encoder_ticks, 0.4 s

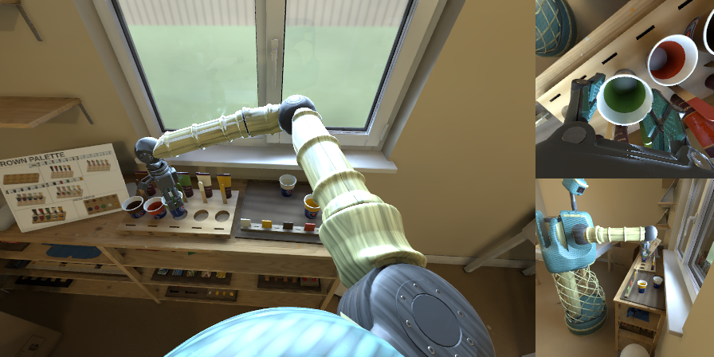R joints 96 32 74 94 95 77 -30, 788 -75 136, 0 0 -100, 100 1 0, 71. Torso joints 667. Base. Head -37 42. Camera 117 -51 743, 60 -44 -67, -60 -80 0
3142,2409,2888,3116,3124,2924,1710,71,667,0,0,2048,1631,2525

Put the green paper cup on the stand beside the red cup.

3137,2410,2884,3117,3118,2917,1711,71,667,0,0,2048,1632,2525
